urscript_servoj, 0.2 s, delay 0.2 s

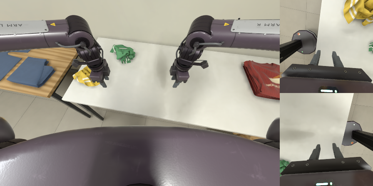R joints 111 44 -117 112 -73 9 66, 442 -194 1039, 0 0 -100, -100 0 0, 41. L joints 110 45 -116 112 -73 8 61, 442 186 1041, 0 0 -100, 100 -9 0, 40. Torso joints 830. Base. Head 0 62. Camera 120 -6 1521, 47 0 -89, 0 -100 0
servoj([1.9367, 0.7701, -2.0466, 1.9612, -1.2725, 0.1559, 1.1512]) # right
rq_move(160) # right
servoj([1.9242, 0.7785, -2.0293, 1.9632, -1.2814, 0.1481, 1.0598]) # left
rq_move(163) # left
set_torso([0.830])
set_base([0.000, 0.000, 0.0000])
set_head([0.0007, 1.0830])

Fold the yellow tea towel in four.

servoj([1.9372, 0.7725, -2.0472, 1.9626, -1.2729, 0.1553, 1.1501]) # right
servoj([1.9242, 0.7775, -2.0283, 1.9643, -1.2816, 0.1482, 1.0625]) # left
set_base([0.015, 0.081, -0.0344])
set_head([0.0010, 1.0841])
